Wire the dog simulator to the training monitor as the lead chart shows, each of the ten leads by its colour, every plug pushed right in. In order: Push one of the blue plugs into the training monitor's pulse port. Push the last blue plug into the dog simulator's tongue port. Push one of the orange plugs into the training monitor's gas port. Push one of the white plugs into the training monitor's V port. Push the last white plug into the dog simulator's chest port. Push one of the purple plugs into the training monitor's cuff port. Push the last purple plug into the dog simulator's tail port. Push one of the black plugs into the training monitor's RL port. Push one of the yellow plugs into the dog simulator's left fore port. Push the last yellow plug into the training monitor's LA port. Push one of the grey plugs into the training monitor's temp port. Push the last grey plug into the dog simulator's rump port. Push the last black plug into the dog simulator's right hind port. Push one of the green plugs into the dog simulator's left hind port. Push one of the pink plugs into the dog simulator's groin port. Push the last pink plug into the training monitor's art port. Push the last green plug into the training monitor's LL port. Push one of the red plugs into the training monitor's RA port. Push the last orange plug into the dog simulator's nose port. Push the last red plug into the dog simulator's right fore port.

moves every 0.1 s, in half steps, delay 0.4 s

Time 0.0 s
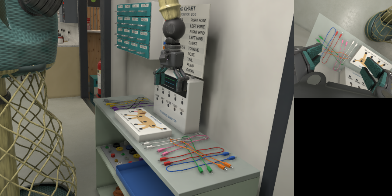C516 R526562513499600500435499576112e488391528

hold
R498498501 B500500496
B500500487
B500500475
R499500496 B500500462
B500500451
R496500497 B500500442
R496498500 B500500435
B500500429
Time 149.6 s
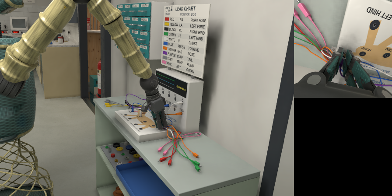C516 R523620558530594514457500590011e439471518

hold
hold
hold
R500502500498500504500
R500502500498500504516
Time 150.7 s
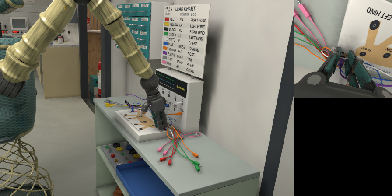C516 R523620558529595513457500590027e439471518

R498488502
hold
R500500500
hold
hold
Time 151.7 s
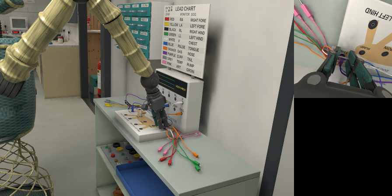C516 R523618558529595513457500590027e438470518

R522490510508498480500
R516494506504498488500
R510496502502500494500
hold
hold
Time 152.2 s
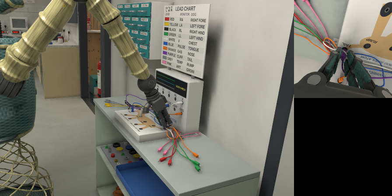C516 R529617561546586523457500590019e438469521

hold
hold
hold
hold
R502504500
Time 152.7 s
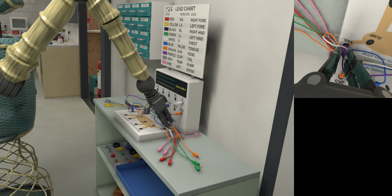C516 R530616561549584524456500590019e438469521

R502508500
R502510498
R500510498
R500512498
R502496500
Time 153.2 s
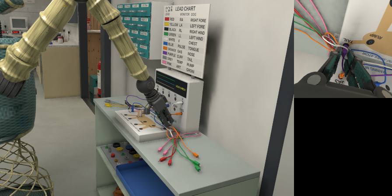C516 R530617562549584524456500590019e439469522

R502492500
hold
hold
hold
hold
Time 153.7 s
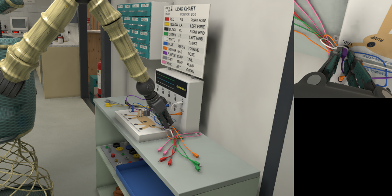C516 R531617561549584524456500590019e439470522

hold
R504500500
R508500502500502500500
R510500504
R512500506
R514498504
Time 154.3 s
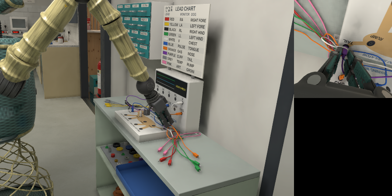C516 R531617561549584524456500590019e439470522

R514500504
R512500504
hold
hold
hold
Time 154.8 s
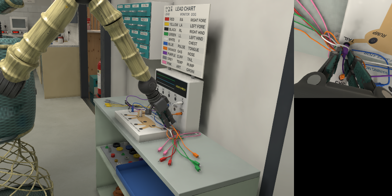C516 R533617562549584524457499590019e440470522

R504498502
R504492502498500498500
R504482500
R496482498496500502507
R484492492494500510500
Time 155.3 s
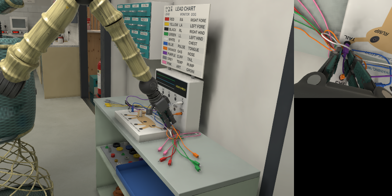C516 R533617563549584524457499590019e440471523

R474502490492500516500
R470510488492500518500
R470512486492500518500
R468510485490500518500
R476506490492500514500
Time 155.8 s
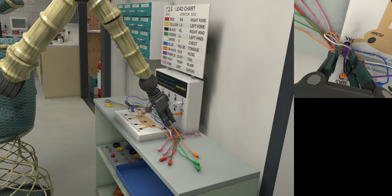C516 R531616561545587521457501590026e438469522

R488502496
hold
R500502500500500502500
hold
hold
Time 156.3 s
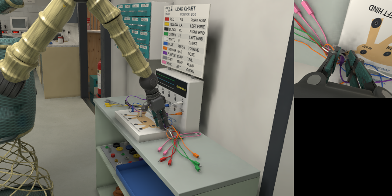C516 R524618558532594514456501590026e438469519

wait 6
R500500502
hold
hold
hold
hold
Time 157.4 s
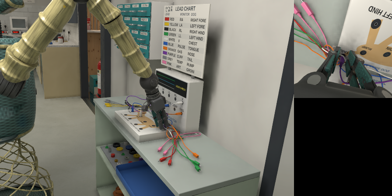C516 R524619558531594514456501590026e438470518

R496498500500502500500
R494500500
R496500500
hold
R500500500502500500474
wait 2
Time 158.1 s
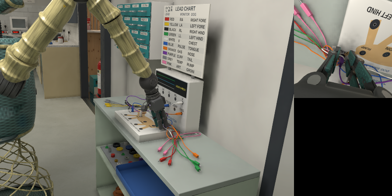C516 R523619558531594514457501590026e438469519

hold
hold
hold
R498492500
R498486500
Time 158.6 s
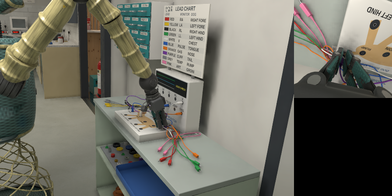C516 R523619558531594515457500590011e438470518

R498478500
R498476500
R498482500
R500486502
hold
R500496500
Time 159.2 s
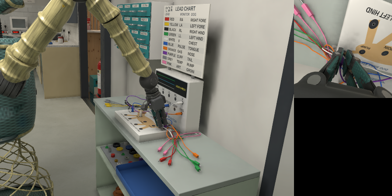C516 R523616558531594515457500590011e436468517

hold
hold
hold
hold
hold
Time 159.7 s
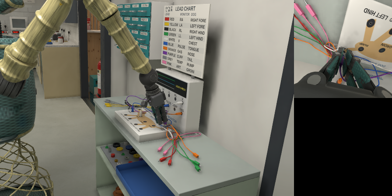C516 R523613558531594515457500590011e435467516

R494492498
R488486496498500502500
R480488492
R476498490
R482510494
R492514498
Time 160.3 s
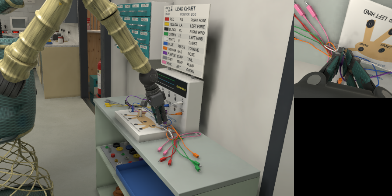C516 R523613557531594515457500590011e434467516

R496510500
hold
hold
hold
hold
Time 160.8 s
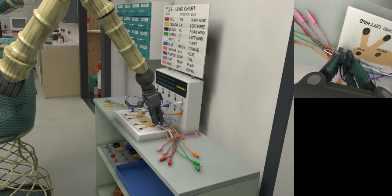C516 R519614556530594514457500590011e432465516

R500500500
R500504500
R500506500502498498500
R500508500
R500508500
R500508502
R500506502
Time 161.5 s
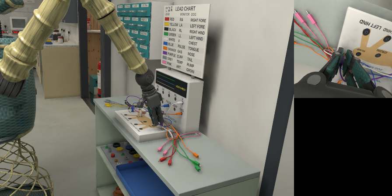C516 R518614556530594514457500590011e433466516

R500498500
hold
hold
hold
hold
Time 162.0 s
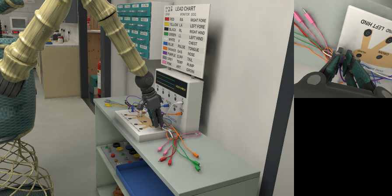C516 R519616556531594515456500590011e434467516

R498500500
hold
hold
R498498502498502502500
R504498502
R514498502
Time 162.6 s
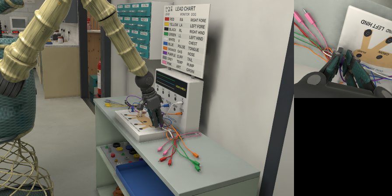C516 R519616556531594515456500590011e434467515

R522498502
R524500502
R522500504
R522498504500500498500
R524500504
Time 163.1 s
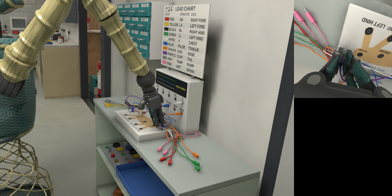C516 R520616556530594514457500590011e435467516

R524500502
R522498502
R520500504
R522500504
R522500504
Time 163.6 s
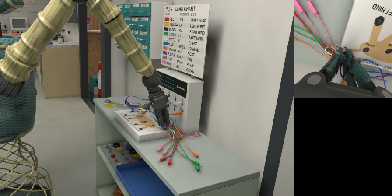C516 R528616557531594514457500590011e439470516

R516502502
R506508500
R500512500
R498512500
R498500500
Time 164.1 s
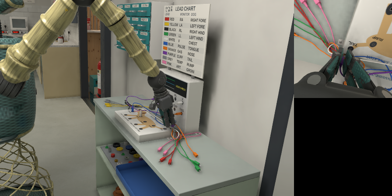C516 R534616557531594514457500590011e442473515

R498484502
R498472502
R498472500
R490482500
R478494502
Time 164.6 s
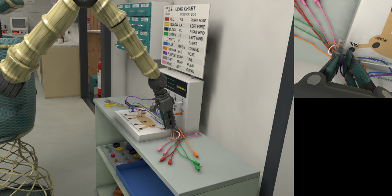C516 R533617557531594514457500590011e442473516

R470500504
R468502503
R468502502
R468502502
R478500502
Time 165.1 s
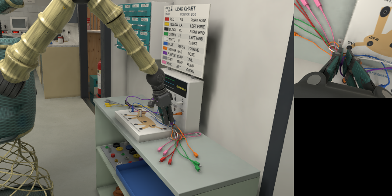C516 R529613558531594514457500590011e438470516

hold
hold
hold
hold
hold
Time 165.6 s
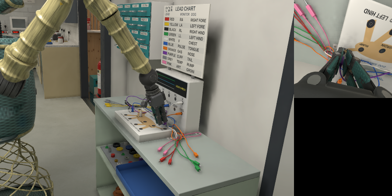C516 R523614558531594514457500590011e435467517

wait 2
R500504500
R500508500502500500500
R500510502
R500508500
R500508500
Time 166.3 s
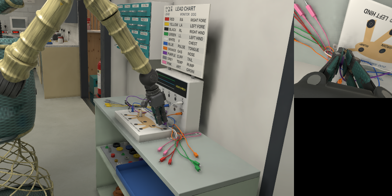C516 R523614558531594514457500590011e435467517

R498508502
R498508502
R498510500
R498512500
R498514500
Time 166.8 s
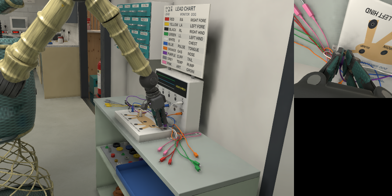C516 R523617558531594515457500590011e437469517

R498514500
R498516500
R498518500
R498520500
R500520500
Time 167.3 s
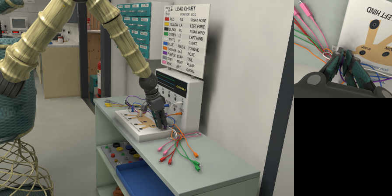C516 R523618558532593516457500590011e438469518

R500500500500500500500
R500500500500500502500
hold
hold
hold
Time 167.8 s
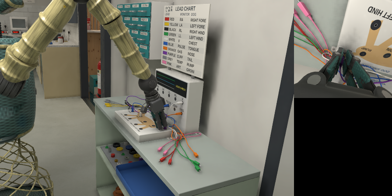C516 R523620558533593516457500590011e438470519

hold
R498500500498500502500
R498500500498500502516
hold
hold
hold
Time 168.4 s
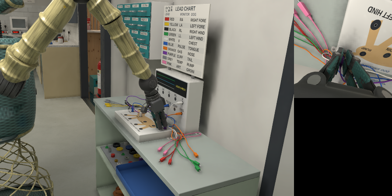C516 R523620558532593516457499590011e439470518

hold
R500492502
R500486500
R498488500
hold
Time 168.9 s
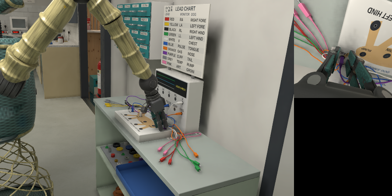C516 R523620558531594515457500590027e439470519

hold
hold
R496478500
R492454498
R488428496
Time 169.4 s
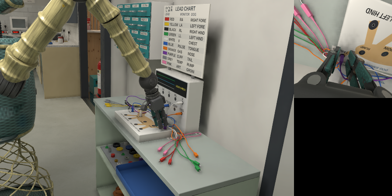C516 R523618558531594515457500590027e437469518

R482412496
R474408512
R463416533498498502500
R455450559490486504500
R451486579482472508500
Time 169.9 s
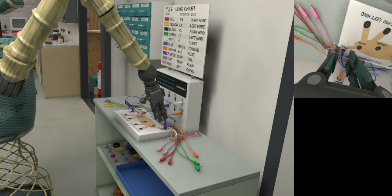C516 R521604557531594515457500590027e428462513

R453508587476464510500e507496562
R457510585474460512500e513502562
R457506581474458512500e513504564
R457504583474458512500e511504566
R459500583474458512500e509506568
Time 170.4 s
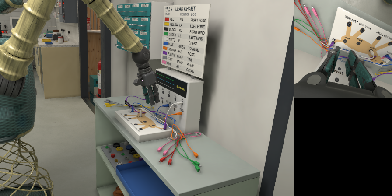C516 R509593574525596509441508581027e419455523

R459498585474458512500e507508568
R459496585474458510500e507510570
R459496585474458510500
R459498587474458512500
R459502587474458512507
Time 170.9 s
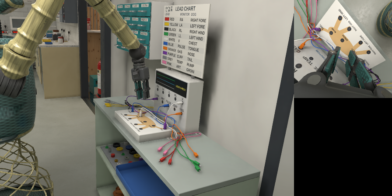C516 R497593596515598491413517547027e421456543

R461508587474458510500
R459514587474458510510
R459522587474458512500
R461530585476458512503e509540584
R465538581478462510500e507544582
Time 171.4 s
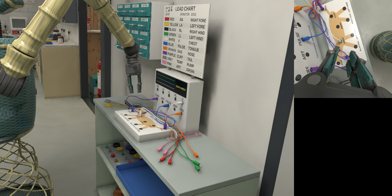C516 R486593620513595471401515504034e422460566

R467542571480466508500e503544580
R477544548486478506500
R490542522494490502500
R498532506
R500518500
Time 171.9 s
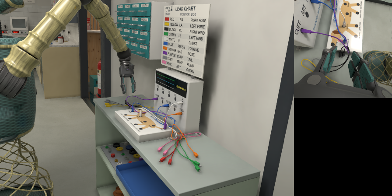C516 R476602643519588455407502464045e423472590

hold
hold
hold
hold
R498500500
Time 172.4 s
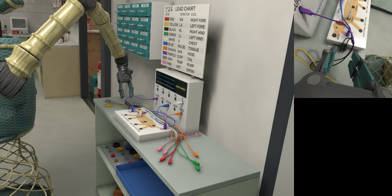C516 R474609646520586454408500460045e424476596

hold
R500500500
hold
R500500500500500500487
hold
hold
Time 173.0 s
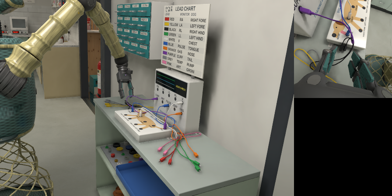C516 R474609646520587454408500460045e424476596

hold
R500500500500502500500
R498500498500512500500
R496502494500522500500
R496504492500526500500
R496504494500526500500
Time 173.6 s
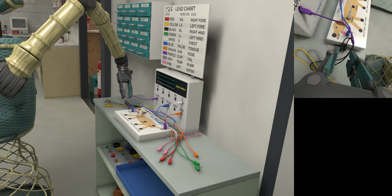C516 R474609646520587454408500460032e424476596

R496504494500526500500
R496504494500528500500
R498504494500528500500
R498504494500526500500
R496504494500526500500
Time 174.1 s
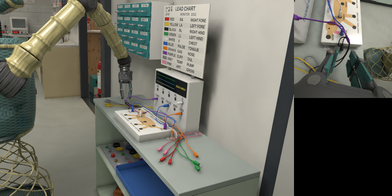C516 R474610645510587451402500481032e425478597

R496502494500526500500e514508492
R496502492500526500500
R496504492500526500500
R498508496500516500500
R500510500
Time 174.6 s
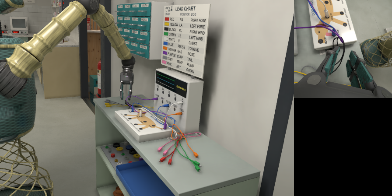C516 R473611643496587450400500509032e428480596

R500510502
R500508500
R500508500
R498510500
R498510500
